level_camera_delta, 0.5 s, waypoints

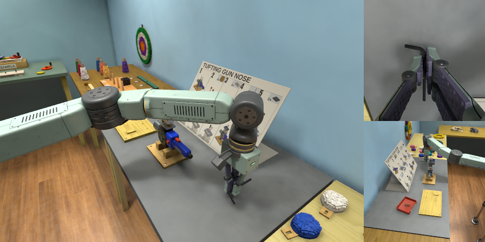R 145 444 397, 0 100 -1, -53 1 85, 5. Base. Camera 476, 0 49 87, 100 0 0

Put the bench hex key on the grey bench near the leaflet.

R497514505501495500515 B500500500
